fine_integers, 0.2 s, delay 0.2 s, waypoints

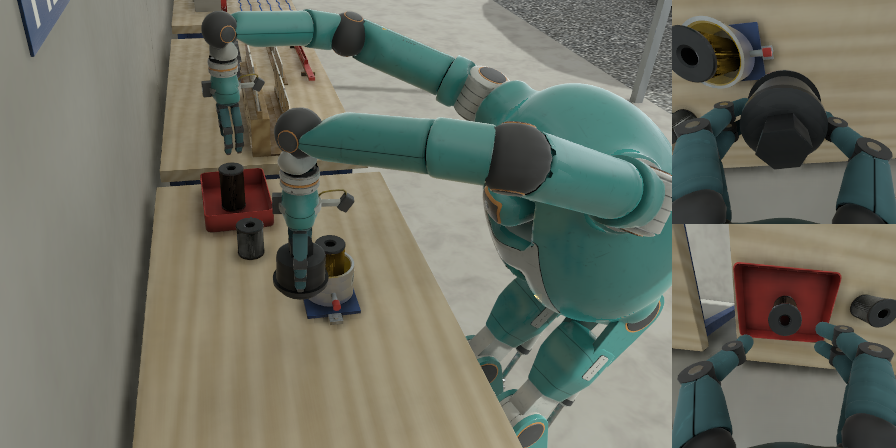R 618 -375 176, 0 -1 -100, -2 100 -1, 69, tips 0 -44 146, 12 43 147, -12 43 147. L 598 83 154, 0 0 -100, 29 96 0, 71, tips 0 45 145, 12 -43 147, -12 -43 146. Base. Camera 840 885 775, -30 -79 -54, -94 34 2
61838,-37531,17568,273,-31377,117,6908,0,-4357,14561,1152,4250,14658,-1151,4272,14655,59819,8303,15395,4625,31027,-15,7115,0,4546,14532,1152,-4285,14663,-1151,-4273,14645,0,0,0

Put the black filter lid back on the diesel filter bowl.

61842,-37521,17591,274,-31384,118,6987,0,-4388,14562,1152,4287,14660,-1151,4309,14656,54461,2568,19329,4489,31121,-120,5635,0,915,13657,1152,-1385,14070,-1152,-1368,14052,-81,32,3
